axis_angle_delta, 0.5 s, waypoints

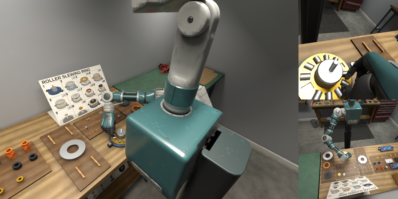R 449 -106 38, -15 -10 -98, -61 79 1, 4, tips 14 33 123, 16 61 124, 7 44 67, -10 41 59, -21 40 54. Base. Camera -78 294 757, 49 -66 -57, -75 -65 11

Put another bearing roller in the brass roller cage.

position: 2.8 -2.4 2.4; rotation: -0.04 0.05 -1.00 7.5; gripper: 1.1; thumb: 0.1 -0.5 0.2; index: -0.1 0.4 0.1; middle: 0.0 -0.1 0.4; ring: 0.0 0.0 0.2; little: 0.1 -0.1 0.3
